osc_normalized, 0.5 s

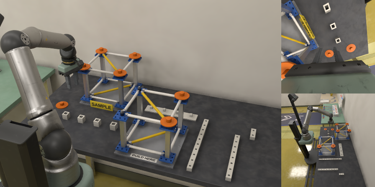R 502 207 175, -1 0 -100, -95 30 0, 36. Base. Camera -714 -633 1032, 78 31 -54, 36 -93 -2

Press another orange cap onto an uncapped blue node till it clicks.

[0.201, 0.594, -0.403, -0.001, -0.001, 0.048, 0.35, 0.000, 0.000, 0.000]
